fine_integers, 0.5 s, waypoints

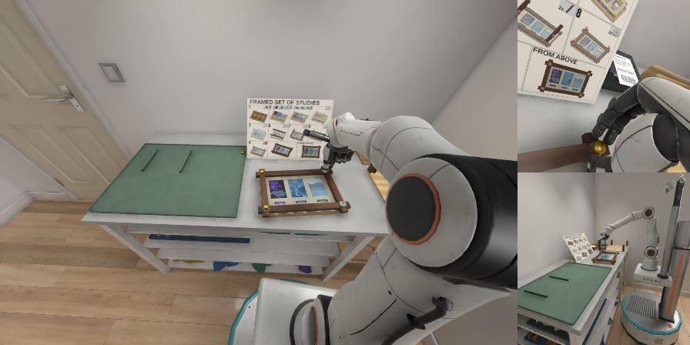R 636 -57 71, -2 0 -100, 90 -44 -1, 26, tips 22 43 177, 34 90 178, 9 90 178, -14 57 93, -30 56 85. Base. Camera 22 168 609, 70 10 -71, 15 -99 0
63590,-5734,7069,-26575,-16628,259,2622,2162,4268,17664,3385,9013,17798,867,9027,17779,-1371,5704,9347,-3032,5574,8473,0,0,0

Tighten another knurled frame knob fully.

63588,-5918,7057,-22738,-21610,87,2651,2152,4279,17664,3407,8957,17798,864,8964,17776,-1375,5709,9340,-3008,5574,8490,3,-12,-2
